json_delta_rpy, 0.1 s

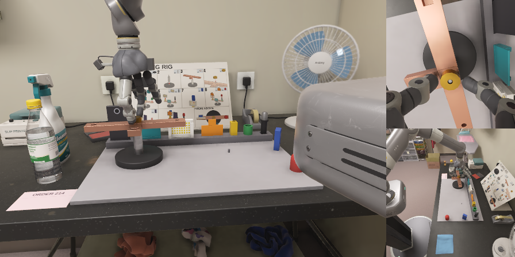R 686 213 154, 1 -1 -100, 82 -57 1, 36, tips 0 -31 175, 30 124 157, 0 28 178, -30 124 157. Camera -33 357 330, 87 -39 -30, -42 -91 -2

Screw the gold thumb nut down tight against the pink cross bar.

{"arm": {"rotation": {"roll": 0.2, "pitch": 0.0, "yaw": 3.4}, "grip": 0.18, "thumb": {"thumb_x": 0.0, "thumb_y": 1.6, "thumb_z": 0.0}, "middle": {"middle_x": 0.0, "middle_y": -2.6, "middle_z": 0.0}}}
